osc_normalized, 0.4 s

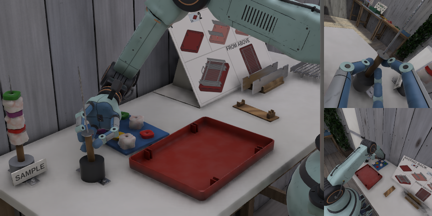R 430 320 86, -49 84 -22, 87 50 -1, 18, tips 0 -19 147, 14 8 147, -13 7 146. Base. Camera -360 940 618, 61 -67 -41, -74 -67 -1

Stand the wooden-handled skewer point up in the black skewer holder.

[0.006, -0.012, -0.043, 0.049, 0.033, 0.001, 0.96, 0.000, 0.000, 0.000, 0.000, 0.000, 0.000, 0.000, 0.000, 0.000, 0.000, 0.000, 0.000]
